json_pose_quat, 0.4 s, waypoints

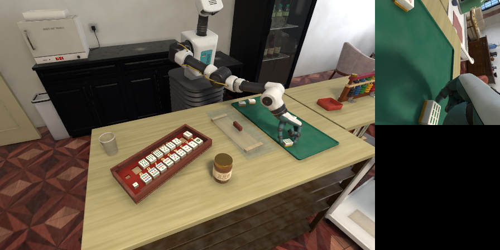R 789 2 28, 38 -27 -88, 51 86 -4, 29, tips 15 17 124, 15 77 126, 7 44 74, -10 41 66, -21 39 60. Base. Camera 1128 -711 611, -70 39 -60, 50 87 -3
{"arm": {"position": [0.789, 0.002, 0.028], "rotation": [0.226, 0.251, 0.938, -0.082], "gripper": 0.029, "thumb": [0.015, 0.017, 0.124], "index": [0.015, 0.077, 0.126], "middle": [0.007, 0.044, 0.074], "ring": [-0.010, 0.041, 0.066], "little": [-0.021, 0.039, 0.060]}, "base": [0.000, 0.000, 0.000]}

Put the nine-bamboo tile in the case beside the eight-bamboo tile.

{"arm": {"gripper": 0.008, "thumb": [0.015, 0.021, 0.124], "index": [0.015, 0.071, 0.126], "ring": [-0.010, 0.040, 0.065], "little": [-0.021, 0.039, 0.059]}}
